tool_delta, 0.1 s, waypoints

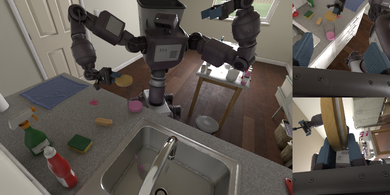R -147 424 733, 98 0 -18, 1 100 1, 24. L 315 93 820, -93 37 -9, -4 14 99, 94. Camera 1532, 2 61 79, 100 -4 0

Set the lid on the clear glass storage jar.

R504495532500484499476 L500500500
